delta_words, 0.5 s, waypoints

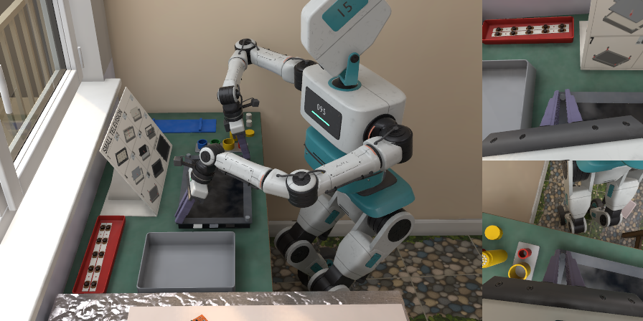R 11 1165 1687, 24 97 2, 9 0 -100, 15. L -205 1165 1330, -44 90 -6, -15 0 99, 15. Base. Camera 1949, 0 58 82, 100 1 0

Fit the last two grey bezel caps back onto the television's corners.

R up 11 close 15 L right 1 up 1 away 1 tipaway 0 close 15 B500500500
